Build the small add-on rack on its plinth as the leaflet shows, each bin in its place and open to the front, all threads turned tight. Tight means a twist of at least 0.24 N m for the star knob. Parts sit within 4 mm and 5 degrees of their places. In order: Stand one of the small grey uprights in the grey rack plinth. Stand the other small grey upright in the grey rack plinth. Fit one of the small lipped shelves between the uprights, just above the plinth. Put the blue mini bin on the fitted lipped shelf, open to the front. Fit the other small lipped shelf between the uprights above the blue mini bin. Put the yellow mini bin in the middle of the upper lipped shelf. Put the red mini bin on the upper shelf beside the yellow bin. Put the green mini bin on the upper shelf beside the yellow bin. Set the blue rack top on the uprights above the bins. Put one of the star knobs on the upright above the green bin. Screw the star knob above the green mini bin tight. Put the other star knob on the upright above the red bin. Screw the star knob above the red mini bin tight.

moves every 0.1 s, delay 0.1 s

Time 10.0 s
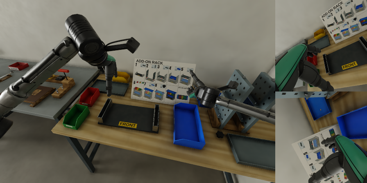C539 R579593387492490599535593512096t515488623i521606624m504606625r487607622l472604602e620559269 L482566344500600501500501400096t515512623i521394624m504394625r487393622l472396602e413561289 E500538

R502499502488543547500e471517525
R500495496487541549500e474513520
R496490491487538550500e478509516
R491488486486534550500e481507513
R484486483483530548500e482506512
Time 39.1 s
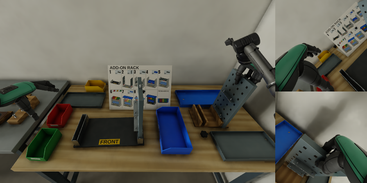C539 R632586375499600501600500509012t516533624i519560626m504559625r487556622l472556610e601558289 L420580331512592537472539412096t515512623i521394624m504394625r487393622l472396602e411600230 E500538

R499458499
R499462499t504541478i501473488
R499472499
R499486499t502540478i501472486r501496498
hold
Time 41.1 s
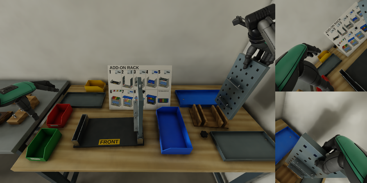C539 R631564376500600500598500521011t517533624i520560626m504558625r488555621l472556610e600548291 L420580331512592537472539412096t515512623i521394624m504394625r487393622l472396602e411600230 E500538

R505458488500475500500t499540479r500496498e521490486
R505467475499475500500
R501479463499475500500
R495489456500476500500
R491496454500477500500
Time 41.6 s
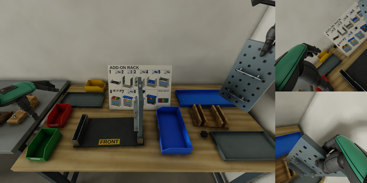C539 R633547368501600499580500560011t515533624i520560626m504559625r487556622l472556610e611546283 L420580331512592537472539412096t515512623i521394624m504394625r487393622l472396602e411600230 E500538

R489499460499480501500
R489500469499484501500
R492499481499490501500
R496499492
R499499498
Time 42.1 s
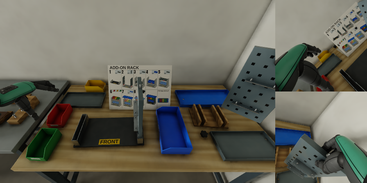C539 R628547351501600499557500582011t515533624i520560626m504559625r487557622l472556610e623553267 L420580331512592537472539412096t515512623i521394624m504394625r487393622l472396602e411600230 E500538

R500499500500500500500
R500498499
hold
B499502504
B497510515
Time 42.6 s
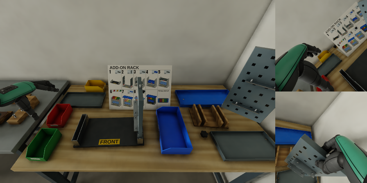C539 R628547350501600499556500583011t515533624i520560626m504559625r487557622l472556610e623554266 L420580331512592537472539412096t515512623i521394624m504394625r487393622l472396602e411600230 E500538

B493521530
B490531545
B487538557
B485542564
B484543565
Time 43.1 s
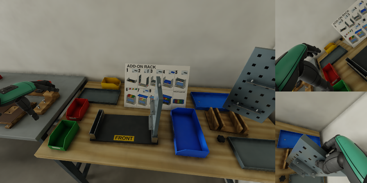C539 R628548350501600499556500583011t515533624i520560626m504559625r487557622l472556610e622554266 L420580331512592537472539412096t515512623i521394624m504394625r487393622l472396602e411600230 E500538

B485540562
B487535554
B490527542
B494517526
hold
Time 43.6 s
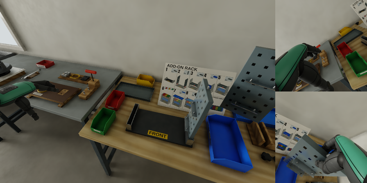C539 R628547350501600499556500583011t515533624i520560626m504559625r487557622l472556610e624554267 L421580331512592537472539412096t515512623i521394624m504394625r487393622l472396602e412600230 E500538

hold
hold
hold
hold
hold
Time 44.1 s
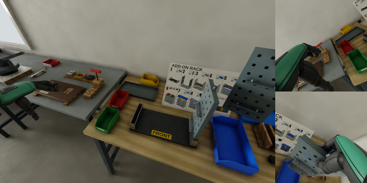C539 R628548350501600499556500583011t515533624i520560626m504559625r487557622l472556610e622554266 L420580331512592537472539412096t515512623i521394624m504394625r487393622l472396602e410600230 E500538

hold
hold
hold
hold
R494496510500495500500
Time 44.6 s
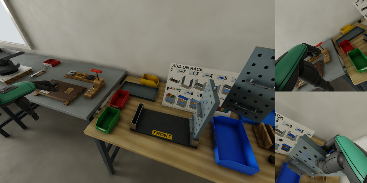C539 R628547350501600499556500583011t515533624i520560626m504559625r487557622l472556610e623554266 L420580331512592537472539412096t515512623i521394624m504394625r487393622l472396602e411600230 E500538

R487495521500489500500
R479494534500483499500
R475493541500479499500
R472491544500476500500
R470490542501475500500
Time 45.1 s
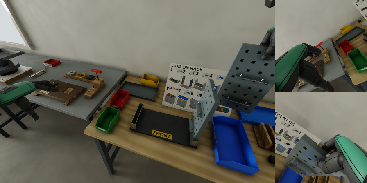C539 R622546363502600499537501593011t515533624i520560626m504559625r487557622l472556610e617552276 L420580331512592537472539412096t515512623i521394624m504394625r487393622l472396602e411600230 E500538

R466488539501475499500
R463487535501475499500
R458485529501475499500
R454485522501475499500
R450486513501476499500
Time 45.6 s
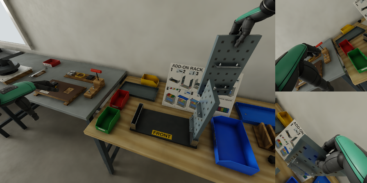C539 R604542382503600499494501600011t515533624i520560626m504559625r487557622l472556610e603542291 L420580331512592537472539412096t515512623i521394624m504394625r487393622l472396602e411600230 E500538

R449488504501478499500
R448491495501479500500t500540479i499472486r501496499
R448495488501481500500
R449500485500482500500r501495498l501498499
R450503483500482499500i498474487r501494498
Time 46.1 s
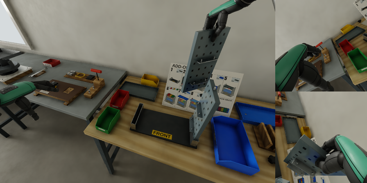C539 R578538384504600502456500590012t515533624i522559626m504559625r487558622l472556610e593540296 L420580331512592537472539412096t515512623i521394624m504394625r487393622l472396602e411600230 E500538

R450507483500482500500
R451510483500483500500
R451513484500483500500e491515501
R451514485500482500500
R452516486500482500500
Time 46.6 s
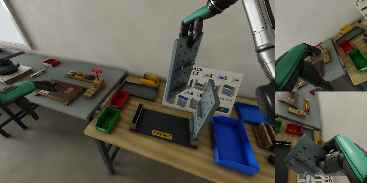C539 R553543376504600504431500572012t515533624i520559625m504559625r488557622l472555609e588548298 L420580331512592537472539412096t515512623i521394624m504394625r487393622l472396602e411600230 E500538

R453518487500481500500i499473486l500498500
R453520489500481500500
R453521490500481500500
R453522491500480500500i498474487l500500499
R454524493501480500500
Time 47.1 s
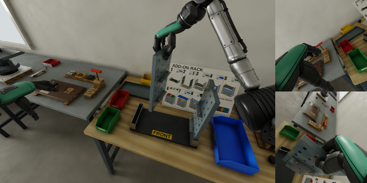C539 R528553370503600505411501545012t515532624i521559625m504558625r488557622l472555610e579554300 L420580331512592537472539412096t515512623i521394624m504394625r487393622l472396602e411600230 E500538

R455524495501480500500e480502503
R458522495500482500500t501540479l501498500e482496504
R468516497500485500500e484496502
R478511498501490501500e487499502
R489505498501495501500e493500501
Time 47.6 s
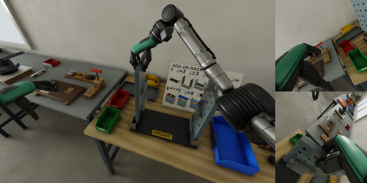C539 R507566367502600506401501513012t515532624i522559625m504558625r488557622l472556609e569555301 L420580331512592537472539412096t515512623i521394624m504394625r487393622l472396602e412600230 E500538

R497500499500498500500
hold
hold
R500497499
hold
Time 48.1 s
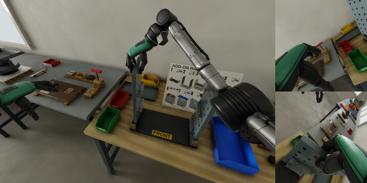C539 R504568367501600507400501508012t515532624i522559625m504558625r488557622l472556610e567555302 L420580331512592537472539412096t515512623i521394624m504394625r487393622l472396602e412600230 E500538

R500498499501502500500
R499499498502504500500
R499499497503506500500
R498499497503506500500
R499499498502507499500
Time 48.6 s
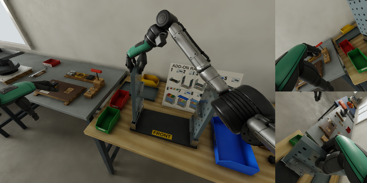C539 R504568367501600509401500513012t515532624i522559625m504558625r488557622l472556610e568557301 L420580331512592537472539412096t515512623i521394624m504394625r487393622l472396602e412600230 E500538

R499500498502507499500t502540479r500493497l500498499
R499499498502505500500
hold
hold
hold
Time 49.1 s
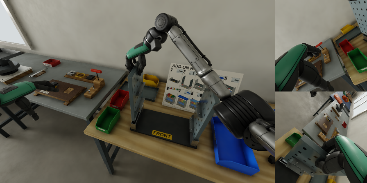C539 R503569367503599512402500522012t515532624i522559625m504558625r487557622l472555609e570560300 L420580331512592537472539412096t515512623i521394624m504394625r487393622l472396602e412600230 E500538

hold
hold
R500498499
R501498500
hold
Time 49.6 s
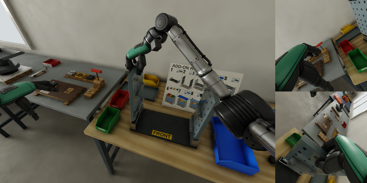C539 R503569367503599512402500522012t515532624i522559625m504558625r487557622l472555609e570560300 L420580331512592537472539412096t515512623i521394624m504394625r487393622l472396602e412600230 E500538

hold
hold
R502497498
R504497497
hold
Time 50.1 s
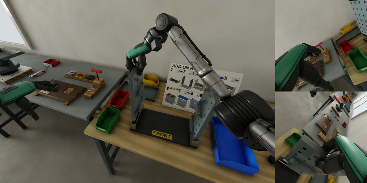C539 R503569367503599512402500522012t515532624i522559625m504558625r487557622l472555609e570560300 L420580331512592537472539412096t515512623i521394624m504394625r487393622l472396602e412600230 E500538

hold
hold
hold
R499499499501499499500
R499501499
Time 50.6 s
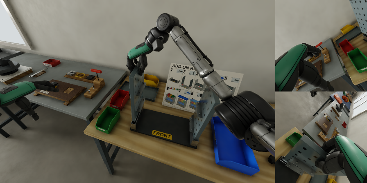C539 R504569366503599512402500522012t515532624i522559625m504558625r487557622l472555609e571560300 L420580331512592537472539412096t515512623i521394624m504394625r487393622l472396602e412600230 E500538

R499503499500499500500
R500504499
R500504499
R500503499
R500503498
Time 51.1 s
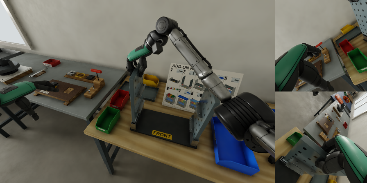C539 R504572366503599512402500521012t515532624i522559625m504558625r487557622l472555609e571561299 L420580331512592537472539412096t515512623i521394624m504394625r487393622l472396602e412600230 E500538

R500502497
R499502496
R498501495
R499502496
R500502499
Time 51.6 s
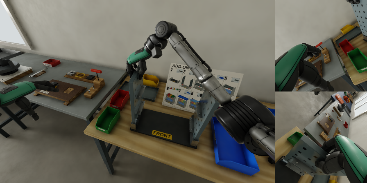C539 R503574365503599512402500521012t515532624i522559625m504558625r487557622l472555609e571563299 L420580331512592537472539412096t515512623i521394624m504394625r487393622l472396602e412600230 E500538

R501503501
R501503502499500500500
R501503502
R500502502499500500500
R500502503499500500500
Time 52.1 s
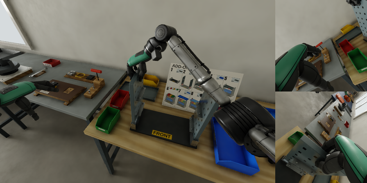C539 R504577366503599510402501521012t515532624i522559625m504558625r487557622l472555609e571564298 L420580331512592537472539412096t515512623i521394624m504394625r487393622l472396602e412600230 E500538

R500502503499500500500
R501502503499500500500t503540479i497473486r502493497l501499500
R501501503499500501500
R501501504498500501500
R500502503
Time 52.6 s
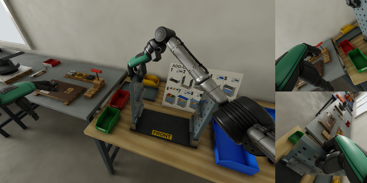C539 R504579368502600508402501521012t516532624i522559625m504558625r488557622l473555609e570564299 L420580331512592537472539412096t515512623i521394624m504394625r487393622l472396602e412600230 E500538

R500502503499500500500
R500502503499500500500
R501502503498500500500
R501502503
R501502503499500500500
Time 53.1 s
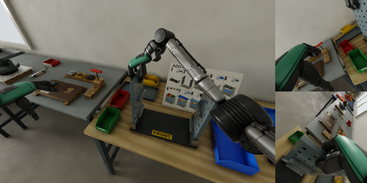C539 R504582370502600505402501521012t516532624i522559625m504558625r488557622l473555609e568562299 L420580331512592537472539412096t515512623i521394624m504394625r487393622l472396602e412600230 E500538

R500502504499500500500
R500502504499500500500
R500502503499500500500
R500502502
R500503500
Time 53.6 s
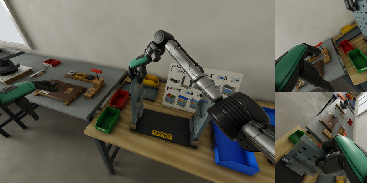C539 R504584372502600502402501521012t516532624i522559625m504558625r488557622l473555609e566561300 L420580331512592537472539412096t515512623i521394624m504394625r487393622l472396602e412600230 E500538

R500503499500500500500
R501504499
R500503500
R500503499
R500497499
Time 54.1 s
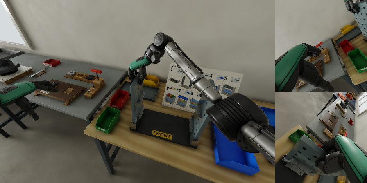C539 R504586372502600502402501521012t516532624i522559625m504558625r488556622l473555609e566562300 L420580331512592537472539412096t515512623i521394624m504394625r487393622l472396602e412600230 E500538

hold
hold
hold
hold
hold
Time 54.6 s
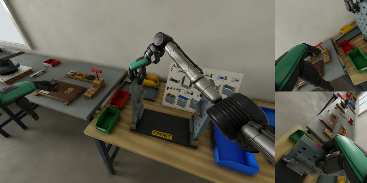C539 R504586372502600502402502521012t516532624i522558625m504558625r488556622l473555609e566562300 L420580331512592537472539412096t515512623i521394624m504394625r487393622l472396602e412600230 E500538

R500500500t501522492i498486494m500495497r500497499l500499500
Rt500501500i500499500m500499500r500499500l500500501
Rt500499500i500501500m500501500r500501500l500501500
Rt500499500i501502500m500502500r500502500l500502500
Rt500499500i500502500m500503500r500503500l500503499
Rt500499500i500502500m500503500r500503500l500504500
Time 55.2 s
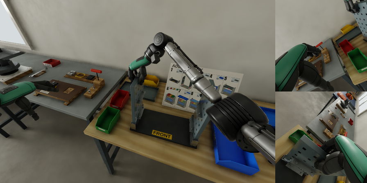C539 R504586372502600502402501521017t516529625i523561625m504560625r488558622l473556610e566562300 L420580331512592537472539412096t515512623i521394624m504394625r487393622l472396602e412600230 E500538

Rt500494499i500508500m500508500r500510500l500509500
Rt499490499i499513500m500513500r500515500l500513500
Rl499515500
Rt500496500l500511500
Rt500499500
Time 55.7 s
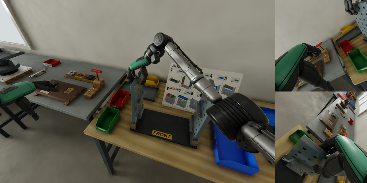C539 R504586372502600502402501521039t515519624i522574626m504573625r488574622l472573609e566562300 L420580331512592537472539412096t515512623i521394624m504394625r487393622l472396602e412600230 E500538

hold
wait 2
R500495500
R500487500
R500478500
R500472499
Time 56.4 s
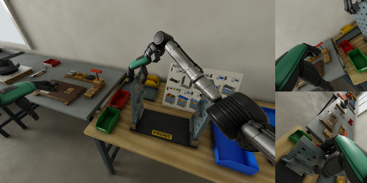C539 R504584372502600502402501521041t515519624i521575626m504574625r488574622l473576609e566561300 L420580331512592537472539412096t515512623i521394624m504394625r487393622l472396602e412600230 E500538

R500469499
R500468500
R500472500
R500478500
R500486500
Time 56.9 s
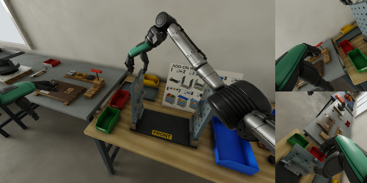C539 R504569372502600502402501521041t515519624i521575626m504574625r488574622l473576609e564553302 L420580331512592537472539412096t515512623i521394624m504394625r487393622l472396602e412600230 E500538

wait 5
R500500500
hold
hold
R500500500
hold
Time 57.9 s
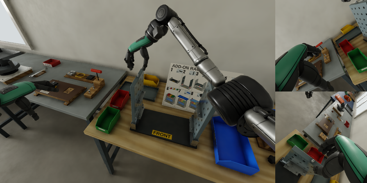C539 R504566372502600502402502521041t515519624i521575626m504574625r488574622l473576609e564551303 L420580331512592537472539412096t515512623i521394624m504394625r487393622l472396602e412600230 E500538

R502499499t500503500i500497500m500497500r500496499l500498500
R510496494500502500500t500505500i500495500m500495500r500494499l500493500
R520492489500504500500t500505500i500495500m500495500l500491500e525507496
R534488482500507500500t500504500i500494500m500495500r500496500l500496500e541508493
R545484476499509500500t500503500i500495500m500495500r500496500l500497500e548510488
R553483470499511501500t500503500
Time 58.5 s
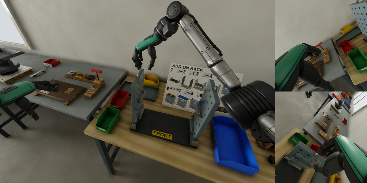C539 R514562367502600502404502528028t515524624i521568626m504568625r488568621l473569609e573553301 L420580331512592537472539412096t515512623i521394624m504394625r487393622l472396602e412600230 E500538

R557482468499512501500t500504500
R560483467499512500500t500502500i499498500
R561484468499512500500t500508498i499494498m500497499
R562487469499512500500t500501500i500499500m500499500
R564490469499512500500i500502500m500501500
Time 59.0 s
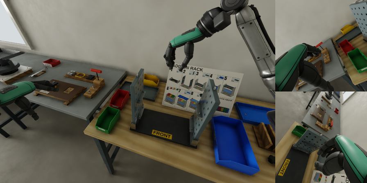C539 R544554351501600502412500547017t515531623i521562625m504564625r488565621l473567610e598559290 L420580331512592537472539412096t515512623i521394624m504394625r487393622l472396602e412600230 E500538

R565493470499512500500
R565496472499512500500
R566501474499512500500
R566506476499512500500
R565514479499512500500
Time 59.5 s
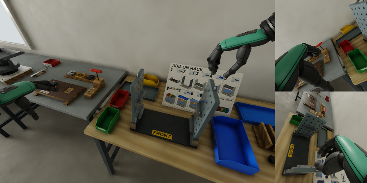C539 R577552337501600501424500565021t515529624i521565625m504565625r488565621l473567610e619560270 L420580331512592537472539412096t515512623i521394624m504394625r487393622l472396602e411600230 E500538

R564521483499512500500e520503449
R561531488499511499500e509512459
R556539494499510499500
R548549502499509500500
R541556508500509500500
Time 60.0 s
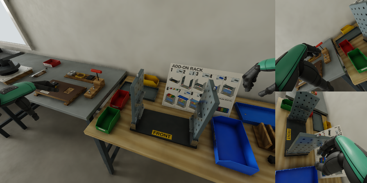C539 R607567331501600500438501578021t515529624i521565625m504565625r488565621l473567610e627565247 L420580332512592537472539412096t515512623i521394624m504394625r487393622l472396602e412600230 E500538

R532562514500509499500
R524565519500509499500
R516566524500510499500
R509566527500511500500
R503561528500513500500
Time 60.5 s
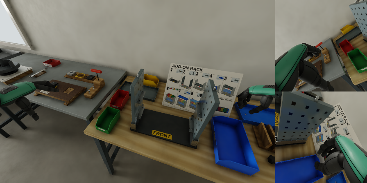C539 R620599339501600500451501587021t515529624i521565625m504565625r488565621l473567610e622576242 L420580332512592537472539412096t515512623i521394624m504394625r487393622l472396602e412600230 E500538

R499553527500514500500
R496539522501513499500
R495526516501512499500
R496513509
R498505504
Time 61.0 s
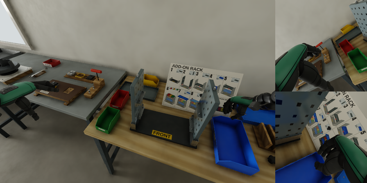C539 R620620350500600499472501596021t515529624i521565625m504565625r488565621l473567610e616584246 L420580331512592537472539412096t515512623i521394624m504394625r487393622l472396602e412600230 E500538

hold
hold
B500499499
B497496492
B491489479
B485480464
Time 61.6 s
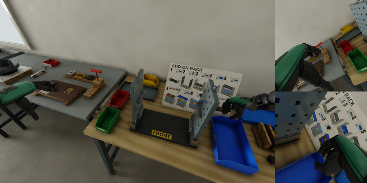C539 R620620350501600500472501596021t515529624i521565625m504565625r488565621l473567610e616584246 L420580331512592537472539412096t515512623i521394624m504394625r487393622l472396602e412600230 E500538

B479472451
B475468442
B473466438
B473466437
R497498500500501500500 B475468441
